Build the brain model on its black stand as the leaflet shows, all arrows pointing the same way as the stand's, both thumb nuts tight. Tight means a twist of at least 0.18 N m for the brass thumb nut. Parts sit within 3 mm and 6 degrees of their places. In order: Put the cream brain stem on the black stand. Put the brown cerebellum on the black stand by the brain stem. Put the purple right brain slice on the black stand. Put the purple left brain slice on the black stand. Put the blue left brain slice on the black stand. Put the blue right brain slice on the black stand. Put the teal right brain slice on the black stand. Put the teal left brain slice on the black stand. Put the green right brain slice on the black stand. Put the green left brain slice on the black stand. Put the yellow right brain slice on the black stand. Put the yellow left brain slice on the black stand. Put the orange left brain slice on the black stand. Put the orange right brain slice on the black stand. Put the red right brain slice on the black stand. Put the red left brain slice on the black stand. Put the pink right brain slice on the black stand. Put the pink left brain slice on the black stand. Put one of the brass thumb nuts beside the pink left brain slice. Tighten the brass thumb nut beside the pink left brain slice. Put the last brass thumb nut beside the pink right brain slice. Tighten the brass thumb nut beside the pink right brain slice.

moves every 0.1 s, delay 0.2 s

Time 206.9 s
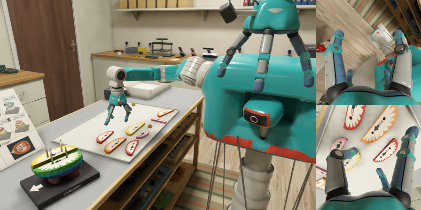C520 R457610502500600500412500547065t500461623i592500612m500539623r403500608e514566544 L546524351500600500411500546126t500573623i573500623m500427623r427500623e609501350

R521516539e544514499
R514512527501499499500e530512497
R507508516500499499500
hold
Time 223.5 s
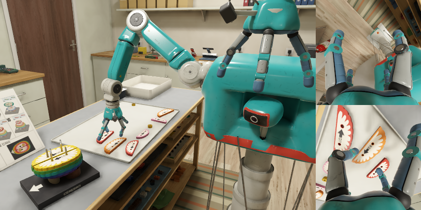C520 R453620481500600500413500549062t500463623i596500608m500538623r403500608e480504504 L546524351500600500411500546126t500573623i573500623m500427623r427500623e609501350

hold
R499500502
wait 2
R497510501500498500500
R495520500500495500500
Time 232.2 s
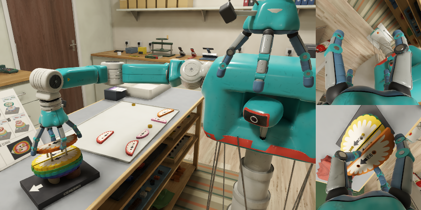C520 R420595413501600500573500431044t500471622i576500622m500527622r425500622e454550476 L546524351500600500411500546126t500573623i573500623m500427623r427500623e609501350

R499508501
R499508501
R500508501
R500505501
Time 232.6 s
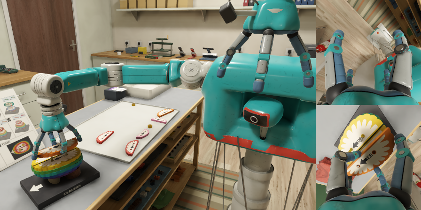C520 R419599413500600501573500431044t500471622i576500622m500527622r425500622e454551477 L546524351500600500411500546126t500573623i573500623m500427623r427500623e609501350

R499502501
hold
hold
R499506501
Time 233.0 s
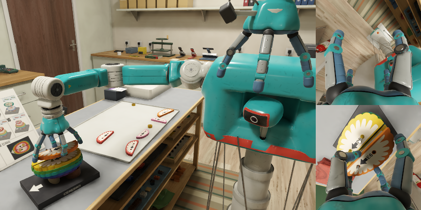C520 R420601413501600501573500431044t500471622i576500622m500527622r425500622e454552477 L546524350500600500411500546126t500573623i573500623m500427623r427500623e609501350

R499513501
R499515501
R499512501t500526487m500463477
R499506501t500510497m500485495
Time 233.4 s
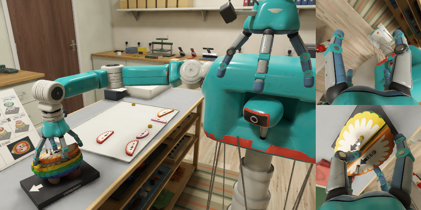C520 R420604413501600501573500431044t500471622i576500622m500527622r425500622e454554477 L546524351500600500411500546126t500573623i573500623m500427623r427500623e609501350

R499502501t500499500m500501500
Rt500498500m500502500
Rt500497500m500503500
Rt500497500m500503500
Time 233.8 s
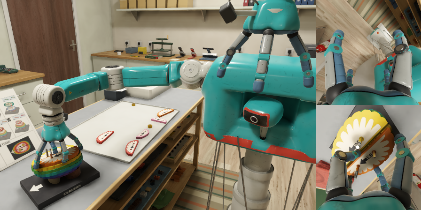C520 R420607413501600500573500431047t500469622i576500622m500529623r425500622e454555477 L546524351500600500411500546126t500573623i573500623m500427623r427500623e609501350

Rt500495500i510500495m500507500r490500495
Ri514500492m500506500r486500492
Rt500498500i514500492r486500492
Rt500500501i511500492r489500492
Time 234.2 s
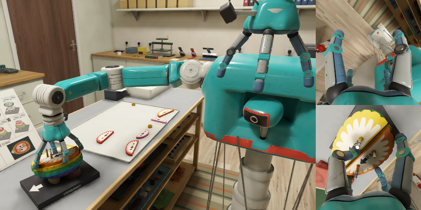C520 R420607413501600501573500431056t500464622i580500620m500534623r421500620e454555477 L546524351500600500411500546126t500573623i573500623m500427623r427500623e609501350

Ri509500493r491500493
hold
hold
Rr498500498
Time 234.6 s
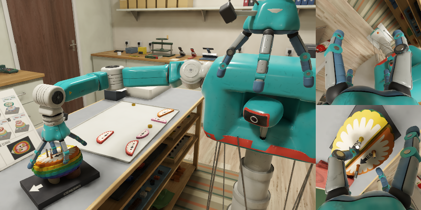C520 R420607413501600501573500431060t500463623i593500611m500537623r407500611e454555477 L546524351500600500411500546126t500573623i573500623m500427623r427500623e609501350

hold
R499499501r499500499
R499491501
R499481501
R499473501
R500469501
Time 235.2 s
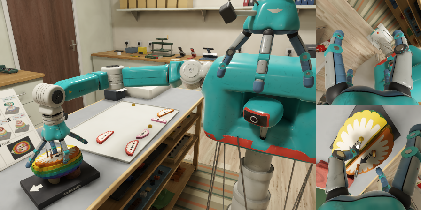C520 R420605413501600501573500431060t500464623i596500609m500537623r404500609e454554477 L546524351500600500411500546126t500573623i573500623m500427623r427500623e609501350

R500473501499500500500
R499481501
R499491501
hold
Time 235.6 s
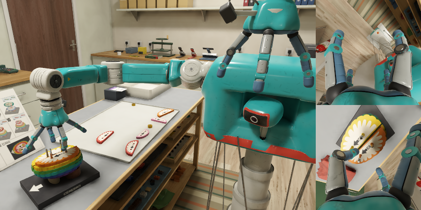C520 R420593413500600500573500431060t500464623i596500609m500537623r404500608e454549477 L546524351500600500411500546126t500573623i573500623m500427623r427500623e609501350

hold
hold
Re500504499
Re500512497
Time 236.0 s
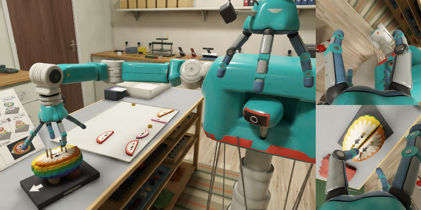C520 R420591413500600500573500431060t500464623i596500609m500537623r404500608e454548477 L546524351500600500411500546126t500573623i573500623m500427623r427500623e609501350

Re500519494
Re501521493
Re501521491
Re502521490
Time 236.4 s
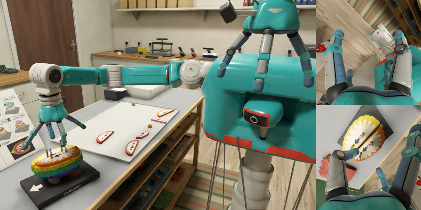C520 R420591413500600500573500431060t500464623i596500609m500537623r404500608e454553476 L546524351500600500411500546126t500573623i573500623m500427623r427500623e609501350

Re503522489
R499501501
hold
hold
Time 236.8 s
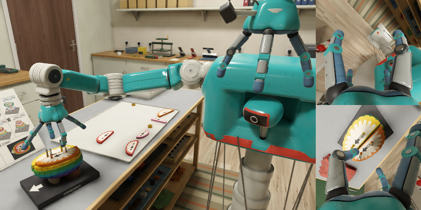C520 R419591413500600499573499431060t500464623i596500609m500537623r404500608e455563472 L546524351500600500411500546126t500573623i573500623m500427623r427500623e609501350

R504497510t500499500
R508496521e500489526
R513497533e502477544
R517498541e506466553
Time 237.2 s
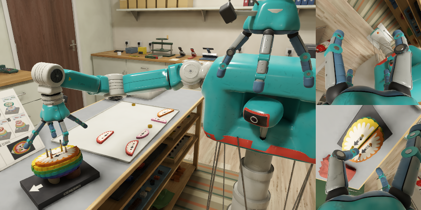C520 R421590416500600500573500431060t500463623i596500609m500537623r404500608e455564473 L546524350500600500411500546126t500573623i573500623m500427623r427500623e609501350

R519500542500499499500e511469552
R519501540e513486542
R519503540501499499500e515503538
R521505546e519517539
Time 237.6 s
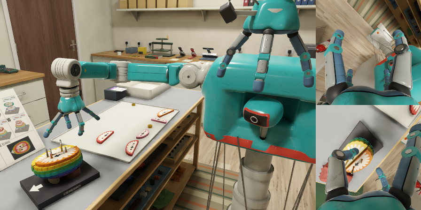C520 R429590432500600500573500432061t500463623i596500609m500537623r404500608e459552494 L546524351500600500411500546126t500573623i573500623m500427623r427500623e609501350

R523506553e525524543
R523507557500499500500e531513547
R524509556e536498550
R525510555e540495547
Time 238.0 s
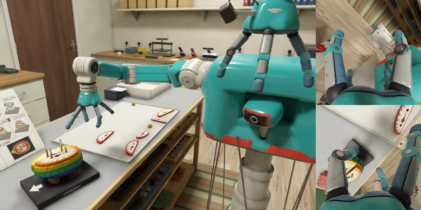C520 R440592452500600500573500432061t500463623i596500609m500537623r404500608e469559512 L546524351500600500411500546126t500573623i573500623m500427623r427500623e609501350

R525511556e545505543
R524512556
R525513556501499499500
R526513556
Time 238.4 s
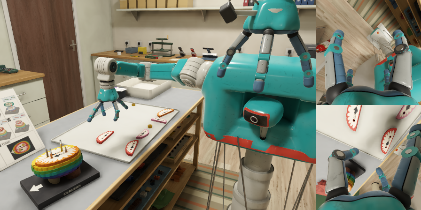C520 R452596476500600500574500432061t500463623i596500609m500537623r404500608e487560532 L546524351500600500411500546126t500573623i573500623m500427623r427500623e609501350

R526512556
R526512556e563510519
R526513556500499499500e564510513
R526513555
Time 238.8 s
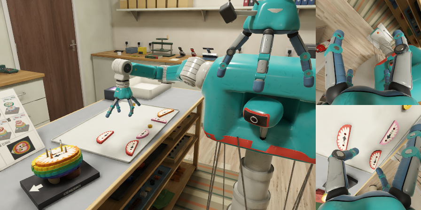C520 R464601499500600500574500433061t500463623i596500609m500537623r404500608e513567544 L546524351500600500411500546126t500573623i573500623m500427623r427500623e609501350

R527512555
R527512555e559502499
R527512555500499500500e553510492
R527512555e547511489
